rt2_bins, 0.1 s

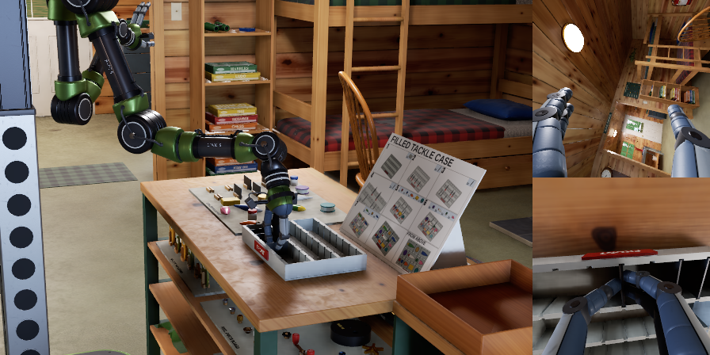R 456 -574 37, 0 9 -100, -4 100 9, 0, tips 0 -7 145, 12 9 146, -12 8 147. L 410 587 478, 64 71 29, 19 22 -96, 126, tips 0 75 145, 12 -74 147, -12 -74 147. Base. Camera -250 -2331 718, 35 90 -26, 93 -36 1

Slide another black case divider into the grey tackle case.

0 128 128 130 128 128 128 247 128 127 128 128 129 128 128 129 128 128 128 128 128 128 128 0 128 128 128 128 128 128 128 128 128 128 128 128
